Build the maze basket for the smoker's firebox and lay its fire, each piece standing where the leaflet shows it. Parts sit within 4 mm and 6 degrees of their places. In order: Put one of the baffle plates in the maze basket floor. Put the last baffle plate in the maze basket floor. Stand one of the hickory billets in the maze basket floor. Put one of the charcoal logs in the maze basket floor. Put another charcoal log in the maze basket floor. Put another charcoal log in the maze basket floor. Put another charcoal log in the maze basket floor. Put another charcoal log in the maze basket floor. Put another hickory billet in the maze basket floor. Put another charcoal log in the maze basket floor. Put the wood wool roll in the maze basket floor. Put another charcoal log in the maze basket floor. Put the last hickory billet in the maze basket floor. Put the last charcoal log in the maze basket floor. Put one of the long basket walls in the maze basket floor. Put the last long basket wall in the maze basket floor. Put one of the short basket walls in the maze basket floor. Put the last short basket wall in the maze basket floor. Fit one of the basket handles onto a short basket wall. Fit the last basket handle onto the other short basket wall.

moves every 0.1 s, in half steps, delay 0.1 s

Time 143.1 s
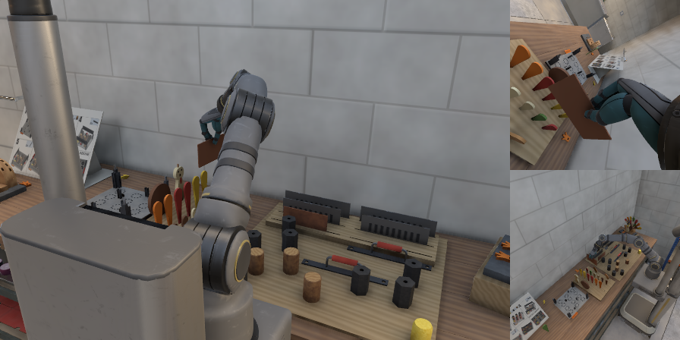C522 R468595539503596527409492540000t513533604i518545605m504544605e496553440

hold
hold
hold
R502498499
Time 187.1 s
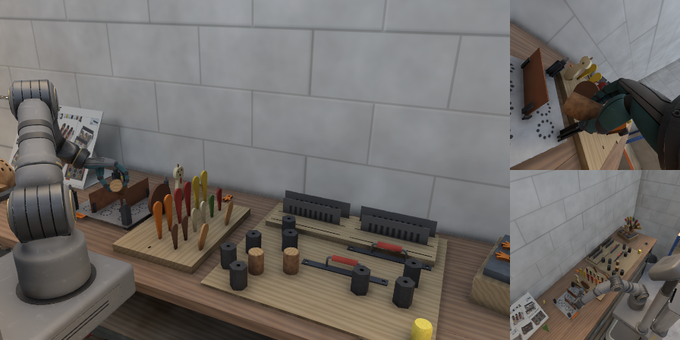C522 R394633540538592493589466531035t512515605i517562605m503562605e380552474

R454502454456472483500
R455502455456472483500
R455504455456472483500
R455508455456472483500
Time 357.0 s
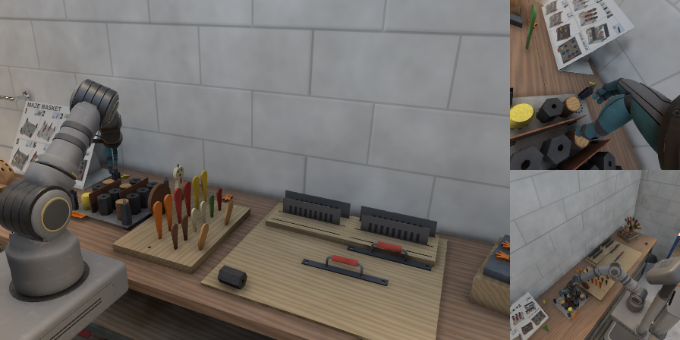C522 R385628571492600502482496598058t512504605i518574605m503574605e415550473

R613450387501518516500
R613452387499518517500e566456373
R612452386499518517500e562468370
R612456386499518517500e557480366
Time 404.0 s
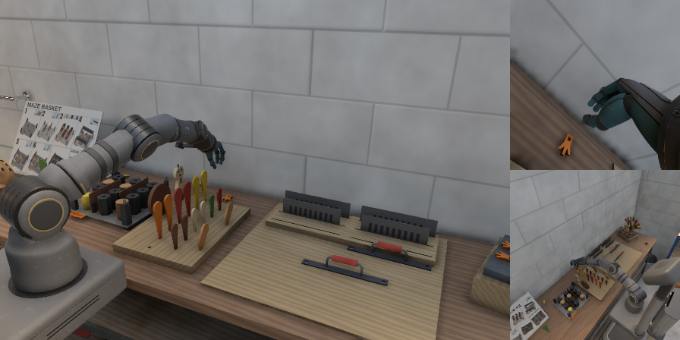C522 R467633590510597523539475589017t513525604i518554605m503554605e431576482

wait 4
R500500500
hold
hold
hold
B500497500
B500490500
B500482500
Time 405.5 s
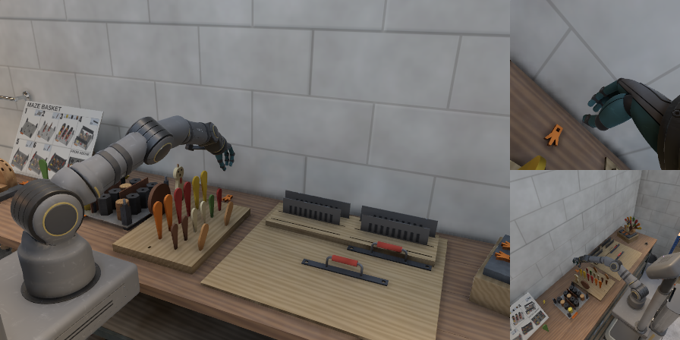C522 R479633584510597523539475589017t513525604i518554605m503554605e444576476

B500447501
B500441501
B500436500
B500432500
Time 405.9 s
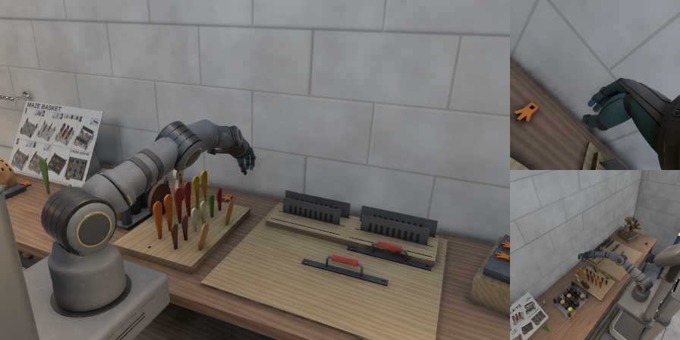C522 R497633575510597523539475589017t513525604i518554605m503554605e458576469

B500428500
B500425501
B500423501
B500422501
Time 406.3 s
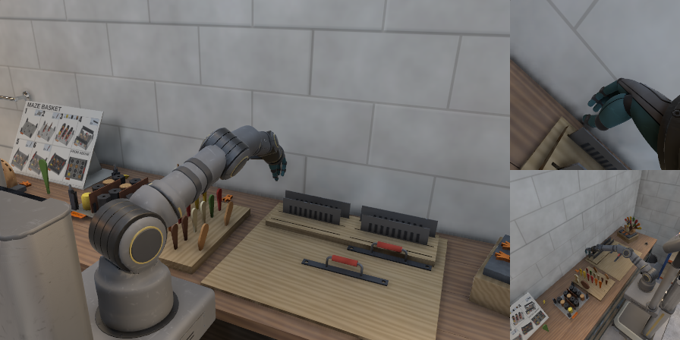C522 R526633561510597523539475589017t513525604i518554605m503554605e490576453

B500421500
B500421500
B500422500
B500424500
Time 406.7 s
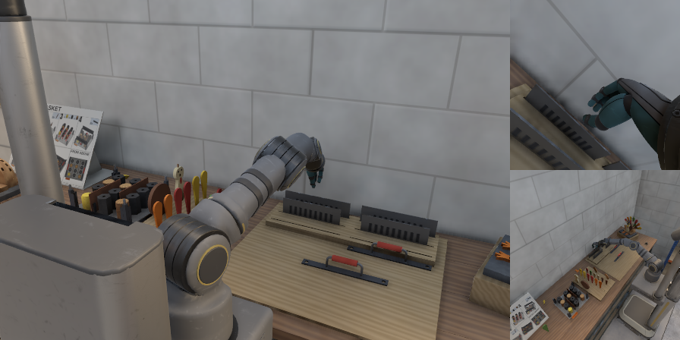C522 R555633547510597523539475589017t513525604i518554605m503554605e519576440

B500427500
B500430501
B500434501
B500439500
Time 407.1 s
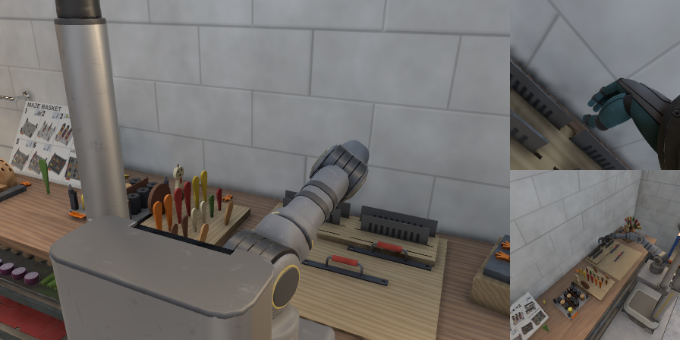C522 R577633537510597523539475589017t513525604i518554605m503554605e538576430

B500445500
B500451500
B500457501
B500463500
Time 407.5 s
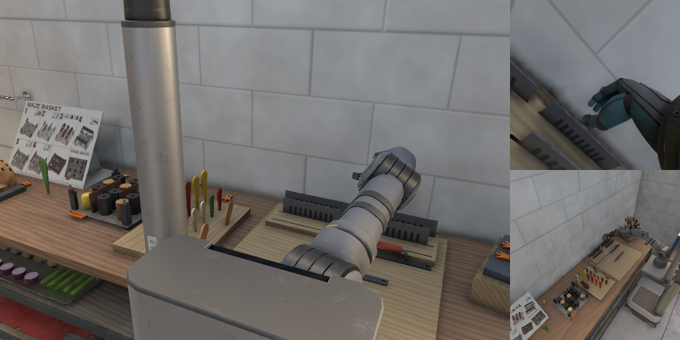C522 R598633526510597523539475589017t513525604i518554605m503554605e563576419

B500471500
B500479500
B500487500
B500494500
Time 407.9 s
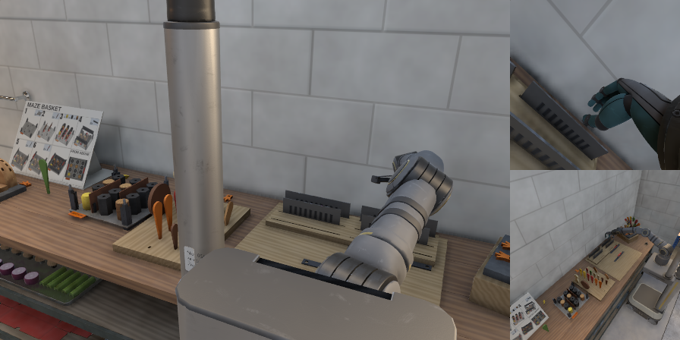C522 R607633522510597523539475589017t513525604i518554605m503554605e571576415

hold
hold
hold
hold
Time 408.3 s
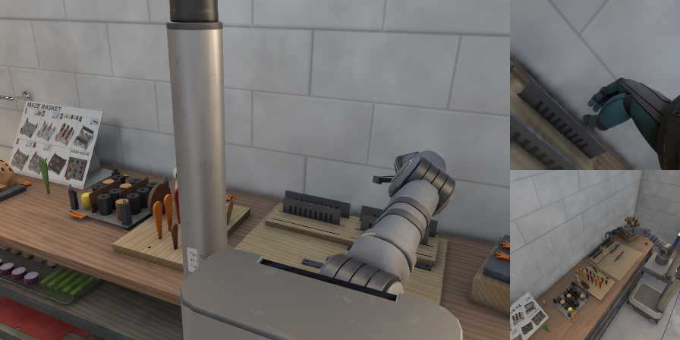C522 R607633522510597523539475589017t513525604i518554605m503554605e571576414

R499514506
R497530514502500499500t500502500i500497500m500497500
R497552514t500505500i500495500m500494500
R499564510503500498500i500494500
R499566503t500504500i500494500m500494500
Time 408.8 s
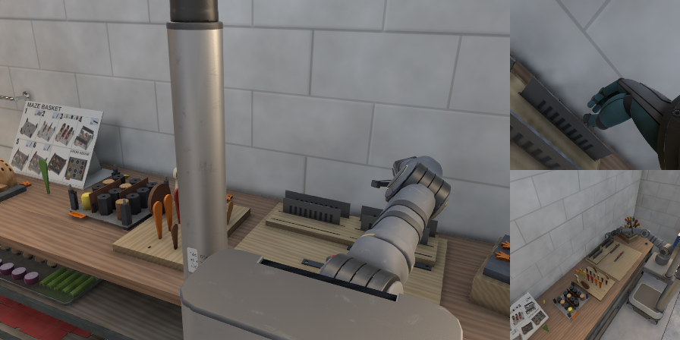C522 R606639524510597524539474589009t513528604i518550606m503549606e570581417

R500558500t500504500i500494500m500494500
R500538500i500494500m500494500
R500522500t500504500i500495499
Rt500502499i500497499m501499499
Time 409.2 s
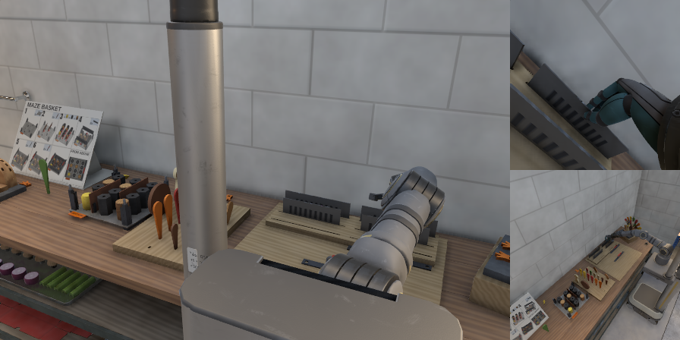C522 R606647524511596525538473588001t513531605i518544606m503544606e570584418

Rt501507497i499495497m501498498
Rt501512495i499492496m501496497
Rt501513495
Rt501512496
Ri499492497
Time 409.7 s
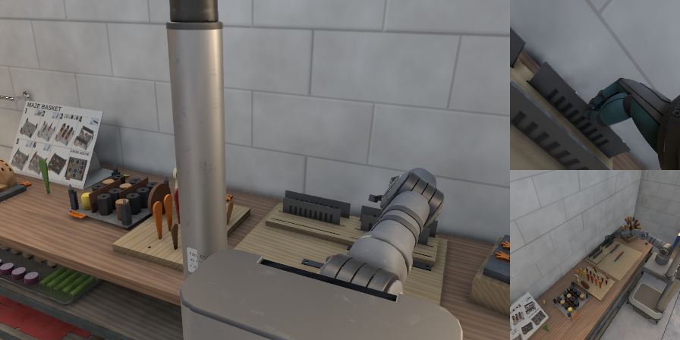C522 R606647524511596524538473588000t513533604i518544605m504544605e570584418

hold
R500494500
R500490500
R500484500
R502478499
R502470499
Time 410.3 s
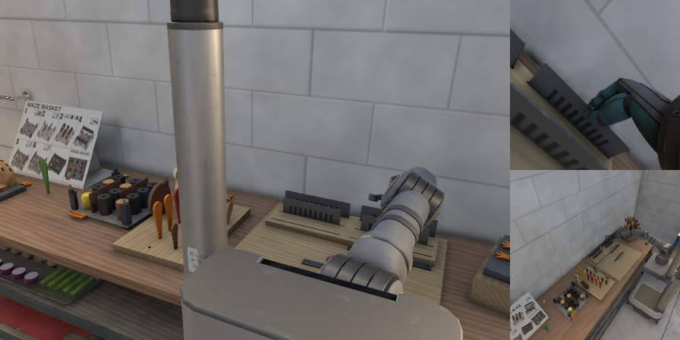C522 R606646524511596524538473588000t513532604i518544605m504544605e570584418

R502468499
R499466498
R499468498
R499472498
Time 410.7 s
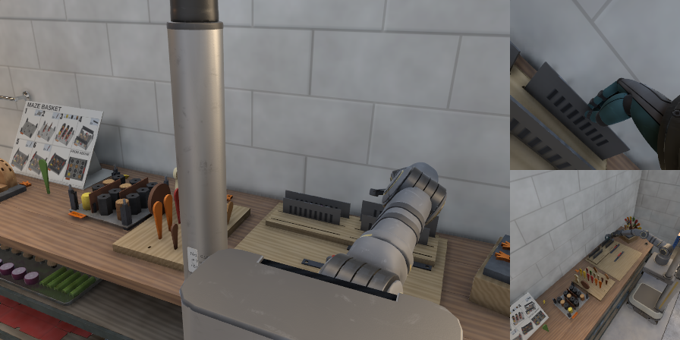C522 R606642524511596524538473588000t513532604i518544605m504544605e570581417

hold
hold
hold
hold
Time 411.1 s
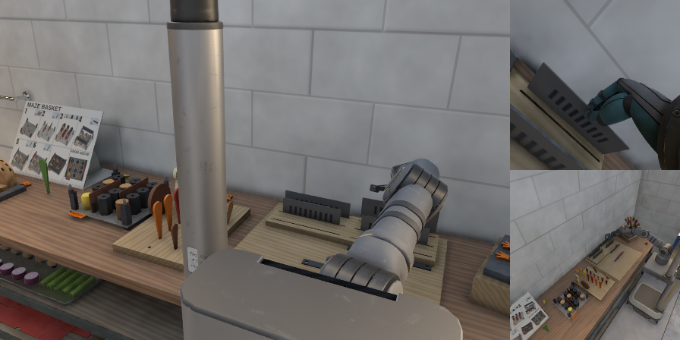C522 R606640524511596524538473588000t513532604i518543605m504544605e570580417

R502486499
R502474499
R502458499
R501444497
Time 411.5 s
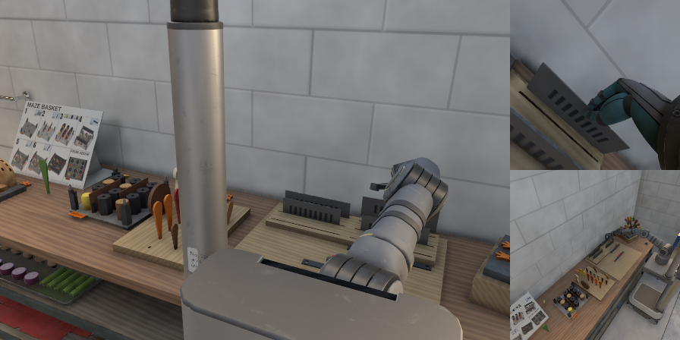C522 R606638524511596524538473588000t513532604i518543605m504544605e570580417

R501420497
R501398497
R500370500
R499354498498502501500
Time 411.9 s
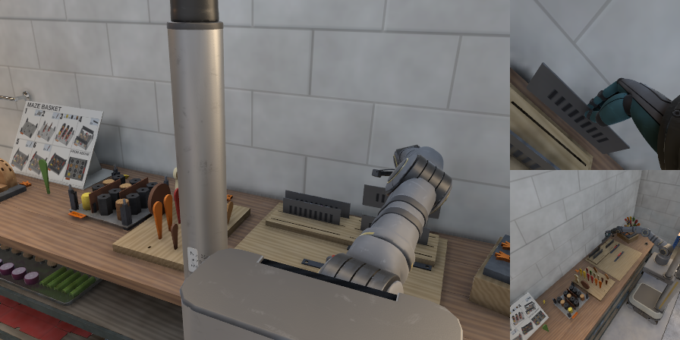C522 R606624524511596524538473588000t513532604i518543605m504544605e570574415

R493342500
R480344498497502502500
R444366498496500500500t502512495i499493497
R405396496496500500500
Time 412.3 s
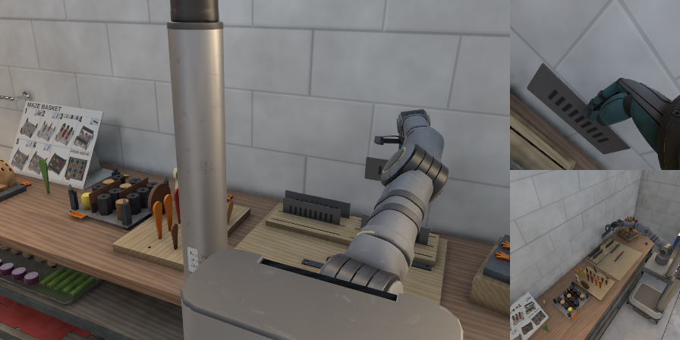C522 R604602525511597523540475588000t513532604i518543605m504544605e566569415

R369436496494500499500e459428481
R350464496494500499500e454430480
R345484495493502500500e450440485
R340492495e441448490
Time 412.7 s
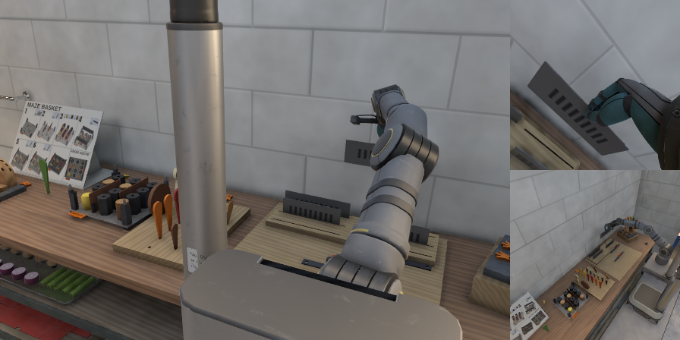C522 R584594524511597520539477589000t513532604i517543605m504544605e559559413

R340496495494502502500
R340496495
R348496495494500502500
R357496496
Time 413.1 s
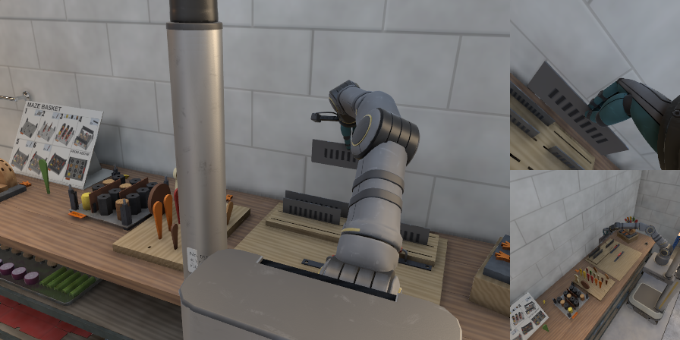C522 R559594524511598518540479589000t513532604i517543605m504544605e550553412

R376496496496500500500
R401498497496500500500
R434496497
hold
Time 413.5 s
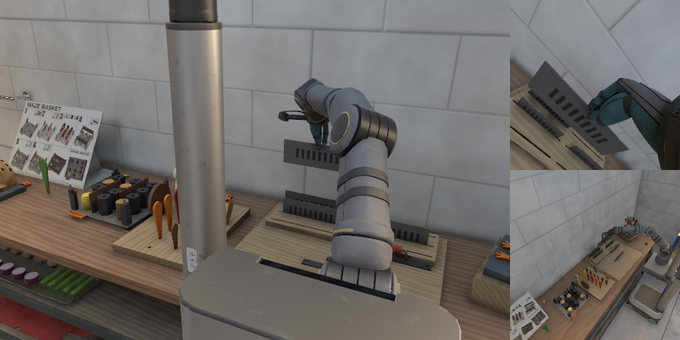C522 R542594524511598515540482590000t513532604i517543605m504544605e542553414

hold
hold
hold
hold
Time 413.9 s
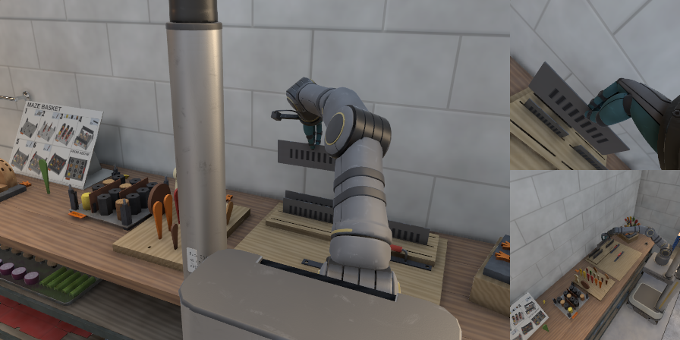C522 R540594524511598515540482590000t513532604i517543605m504544605e541553414

hold
R503496498
R505496497
hold
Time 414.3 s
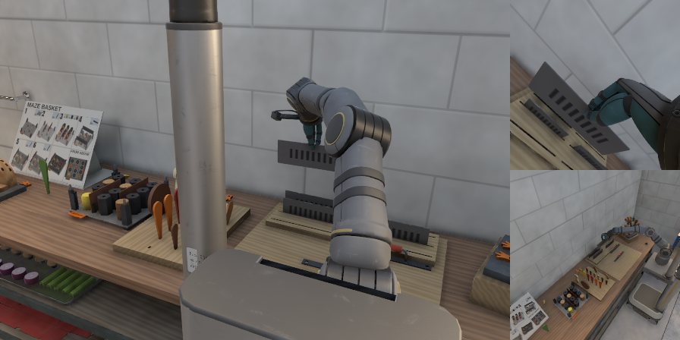C522 R541594524511598515540482590000t513532604i517543605m504544605e541553414

hold
hold
hold
B500501500
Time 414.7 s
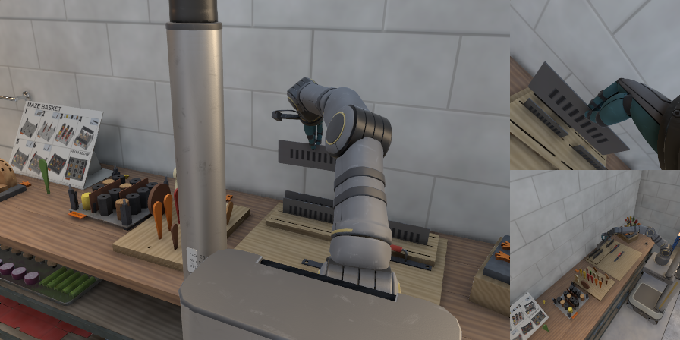C522 R541593523511598515540482590000t513532604i517543605m504544605e542553414

B500506500
B500514500
B500522500
B500529500
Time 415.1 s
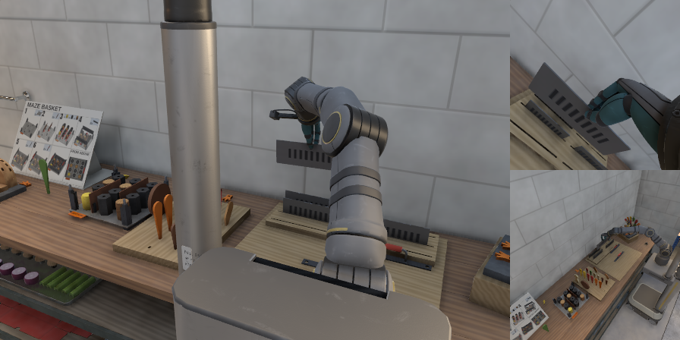C522 R538593525510598515540482590000t513532604i517543605m504544605e540553415

B500536500
B500543500
B500550500
B500556500
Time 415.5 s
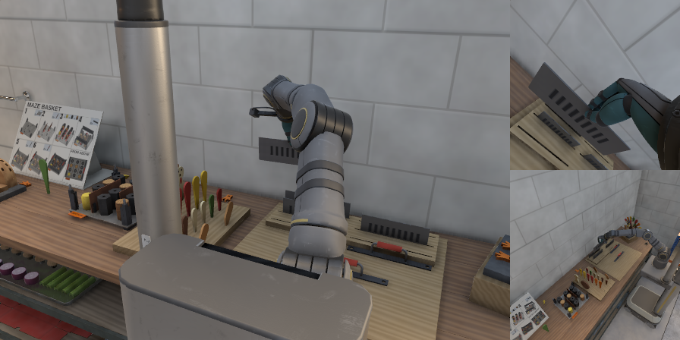C522 R522593532510598515540482590000t513532604i517543605m504544605e523553423

B500561500
B500565500
B500569500
B500573501
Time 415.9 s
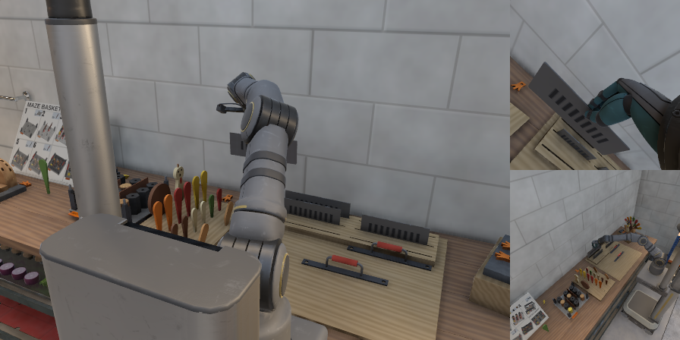C522 R499593543511598515540482590000t513532604i517543605m504544605e500553434

B500576501
B500578500
B500578500
B500578500
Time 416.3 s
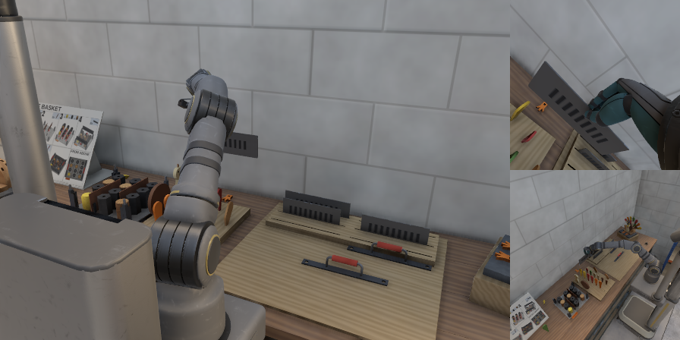C522 R474593555511598515540482590000t513532604i517543605m504544605e479553444

B500578500
B500578500
B499576500
B499572500
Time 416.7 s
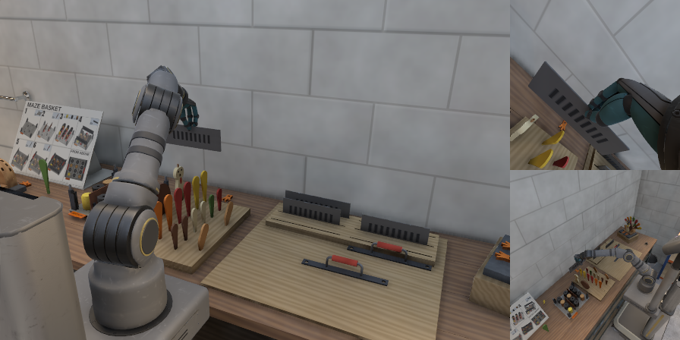C522 R443594570511598515540482590000t513532604i517543605m504544605e444553461

B500568500
B500564501
B500560500
B500555500
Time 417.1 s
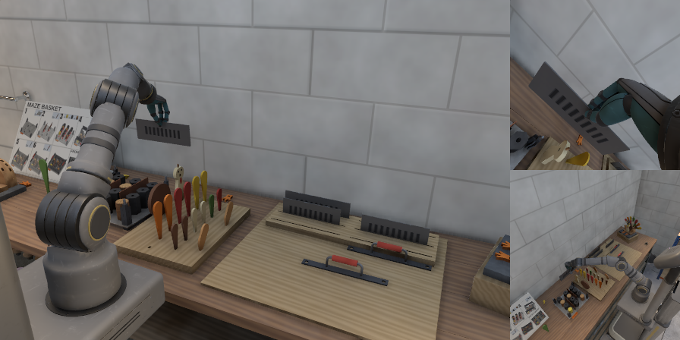C522 R419594581511598515540482590000t513532604i517543605m504544605e420553472

B500549500
B500542500
B500535500
B500528500
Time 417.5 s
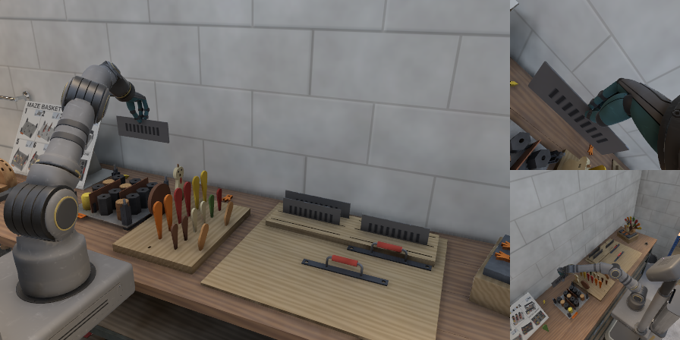C522 R403593589511598515540482590000t513532604i517543605m504544605e404553479

B500520500
B500512500
hold
hold
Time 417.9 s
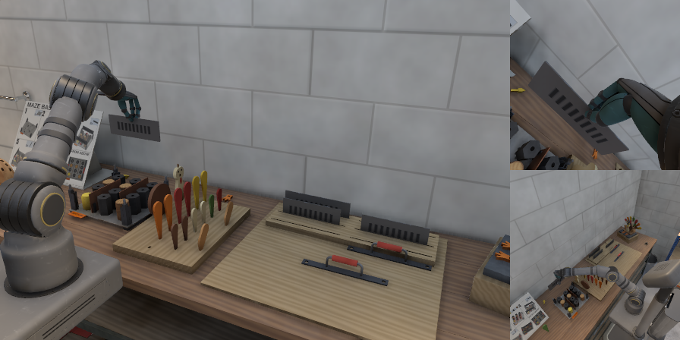C522 R398594591511598515540482590000t513532604i517543605m504544605e399553482

hold
hold
R500500500
R504518500
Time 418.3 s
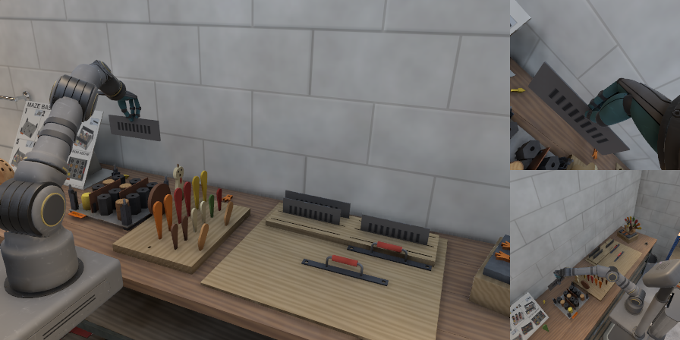C522 R398593591511598515540482590000t513532604i517543605m504544605e399553482

R504542500
R504574500501500502500
R504594500
R502602499
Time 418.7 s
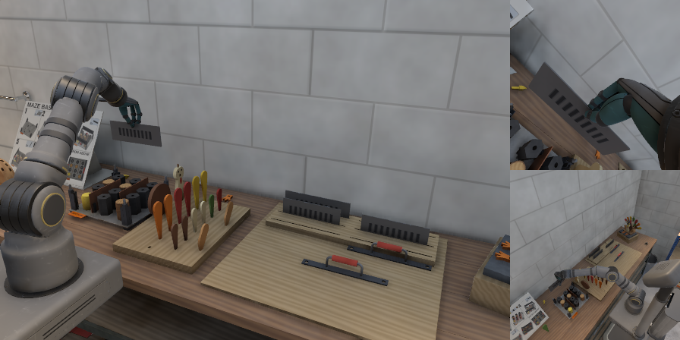C522 R398600592510598515540482590000t513533604i517543605m504544605e399553482

R503600498501500502500
R501588497
R501574497
R501550497501500502500
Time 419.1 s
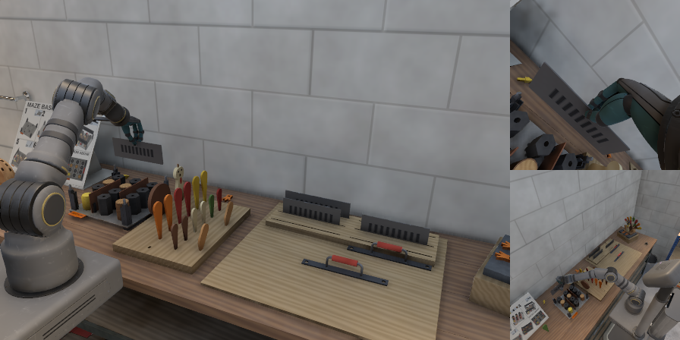C522 R398617592510598516540482590000t513533604i517543605m504544605e399556484

hold
hold
hold
hold
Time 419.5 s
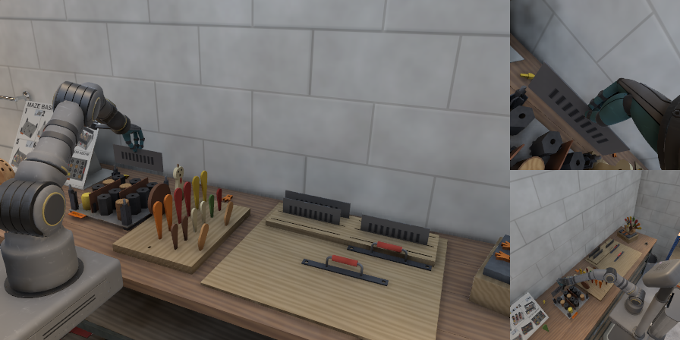C522 R398621591509598516540482590000t513533604i517543605m504544605e399557485

hold
R508506497502500506500
R511516498505500511500
R512532497505500511500
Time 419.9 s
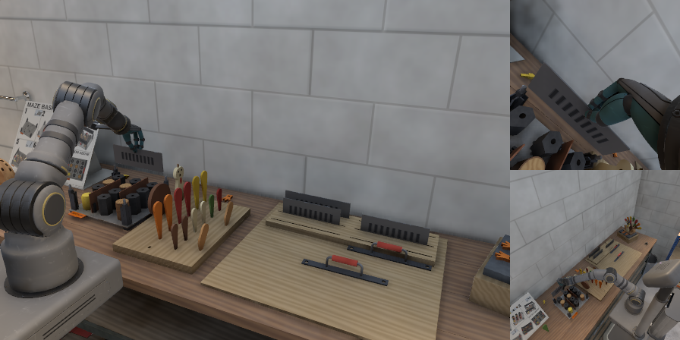C522 R399622591507598516541482590000t513533604i517543605m504544605e399557485

R508540497
R505536497
R504526495
R502516499498500497500
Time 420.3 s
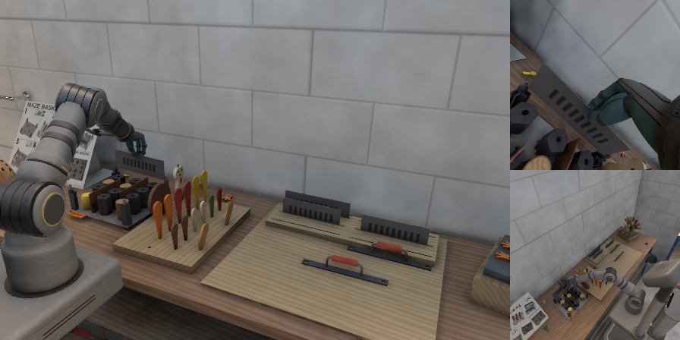C522 R399627591504598518541482589000t513533604i517543605m504544605e400557485

R497512499497500492500
R496508500
R497504499498500494500
hold
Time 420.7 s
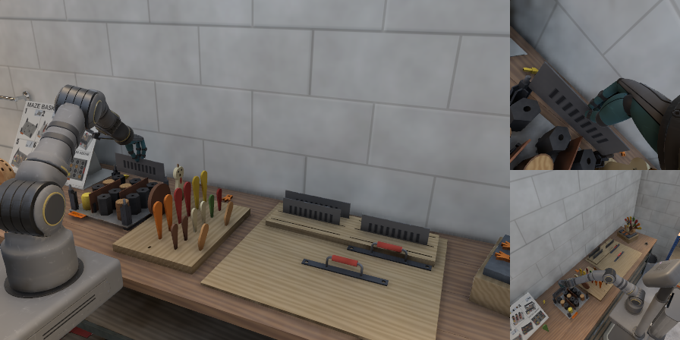C522 R399630591507598517541482590000t513533604i517543605m504544605e399559486

R502498499
hold
hold
R500506500
R500512500
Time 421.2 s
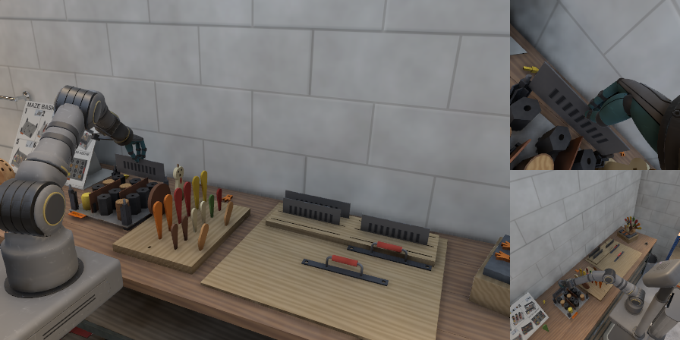C522 R399630591508598517540482590000t513533604i517543605m504544605e398559487

R500514500497500499500
hold
hold
hold
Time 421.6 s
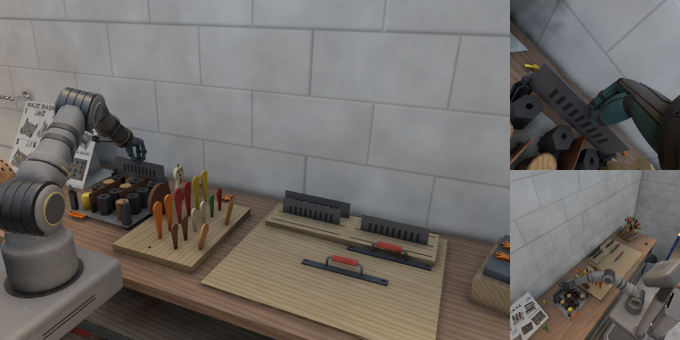C522 R399632592508598515540483590000t513533604i517543605m504544605e398560488

hold
R501500494504502500500e503496498
R499506491506500498500e498494497
R500510493508500497500
R500514496506500498500
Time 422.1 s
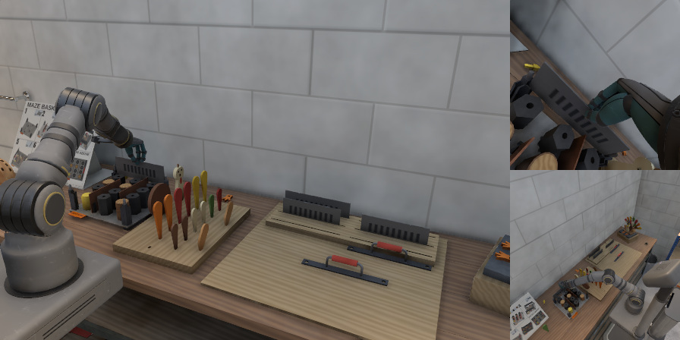C522 R399633591509598517541481589000t513533604i517543605m504544605e398560487

R502520499
R503526501
R503528501
R502528499502500499500
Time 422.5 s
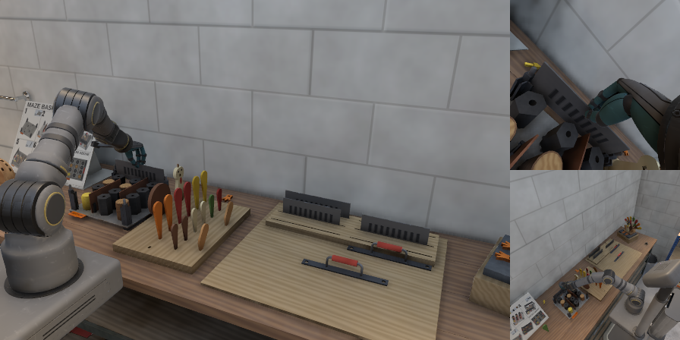C522 R399636591509598519541479589000t513533604i517543605m504544605e397561488

R502526499
R501528497
R502526499
R502522499t500509497i500495498m500497499
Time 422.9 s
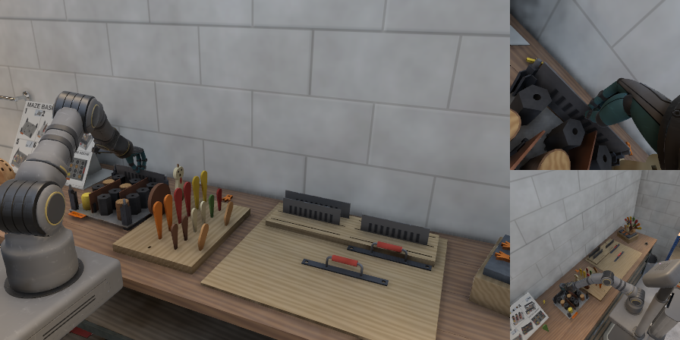C522 R399641591510598520540478589000t513533604i517543605m504544605e396563489

Rt500503499i500498499m500499499
Rt500499500i500501500m500501500
Rt500499500i500501500
Rt500498500i500502500m500502500
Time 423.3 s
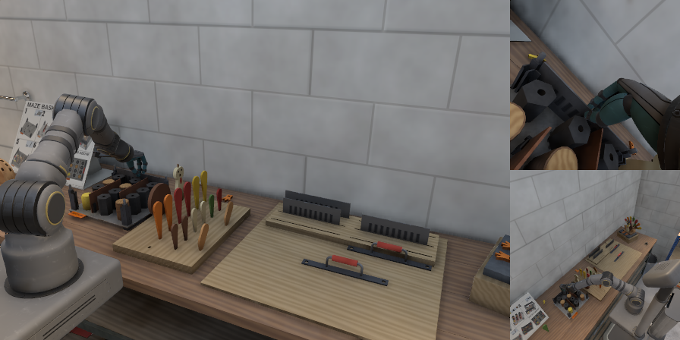C522 R399643591510598520540478589001t513531604i517544605m504544605e395564490

Rt500498500i500503500m500503500
Rt500496500i500504500m500505500
Ri500506500m500506500
Rt500498500
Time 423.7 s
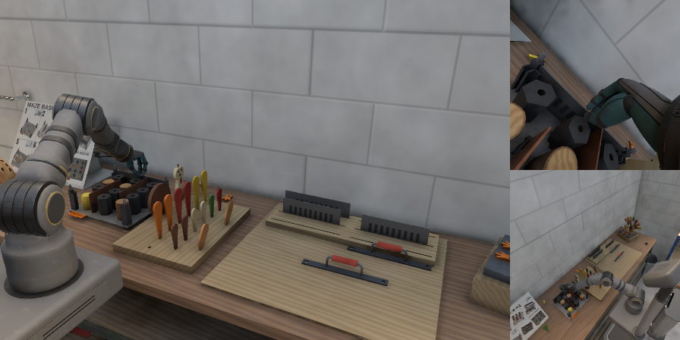C522 R399643591510598520540478589006t513529604i517547605m504547605e395564490

hold
hold
hold
Rt500499501
hold
hold
R500500500
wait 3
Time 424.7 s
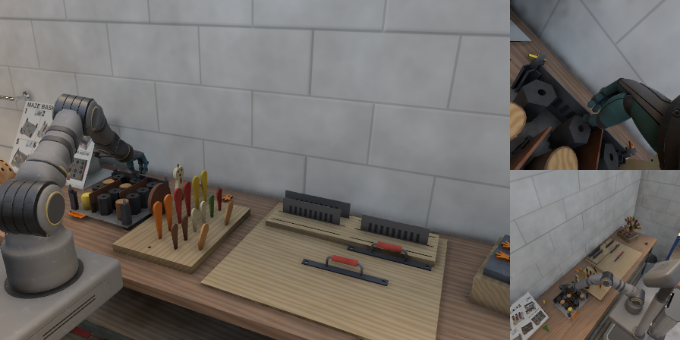C522 R399643591510598520540478589013t512526605i517552605m504552605e395564490

R502498499
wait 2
R504478500
R507456500
R522428498
R543412496t500498500i500502500m499502500
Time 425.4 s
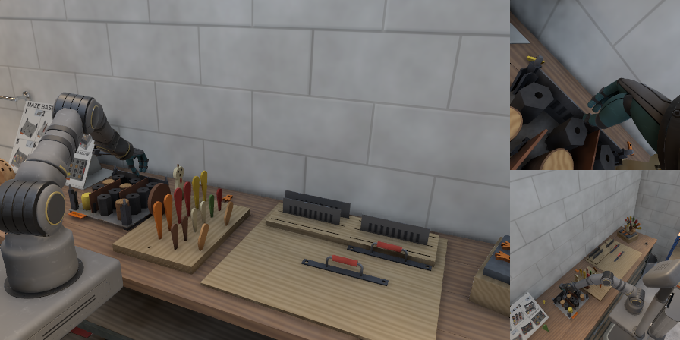C522 R399639591510598520540478589013t512526605i517552605m504552605e396562489

R571404493
R593404493
R613412492503500501500m500501500
R625424491
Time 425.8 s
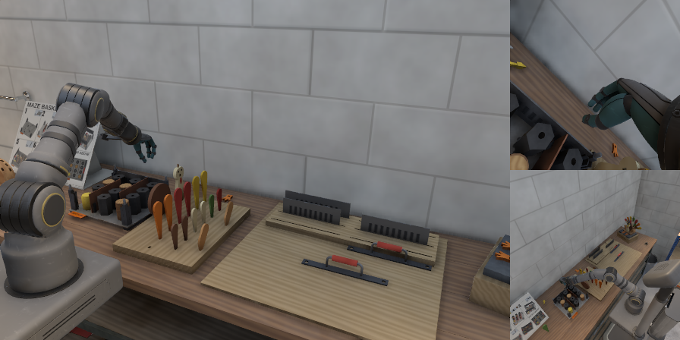C522 R411625590510598520541478589017t512524605i517554605m503554605e403556484

R636438489503498501500
R640454489
R646472487502498499500
R647490489
